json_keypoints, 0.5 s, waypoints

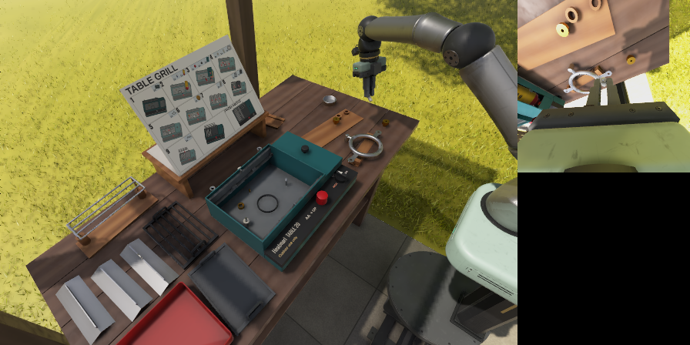R 591 -163 160, -29 13 -95, -43 -90 0, 10. Base. Camera 259 778 775, 48 -46 -75, -74 -66 -7
{"arm": {"points": [625.7, -179.0, 273.3, 597.4, -149.3, 159.5, 584.5, -176.8, 159.6]}, "base": [0.0, 0.0, 0.000]}

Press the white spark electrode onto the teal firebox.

{"arm": {"points": [622.4, -88.8, 324.0, 607.8, -81.7, 204.7, 611.5, -101.5, 204.8]}, "base": [0.0, -0.1, 0.000]}
